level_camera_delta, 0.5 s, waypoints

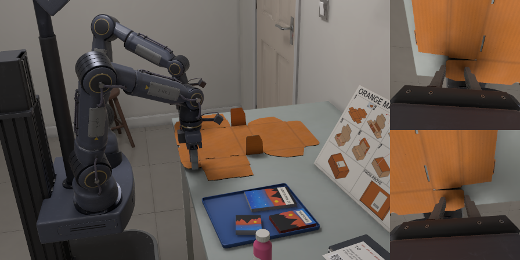R -44 708 1301, 0 100 -2, 13 -2 -99, 42. L -90 708 1639, -1 100 2, 13 2 -99, 42. Base. Camera 733, -2 42 91, 100 6 0

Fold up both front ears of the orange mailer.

R497473519480500496498 L503473482520500502498 B500500500
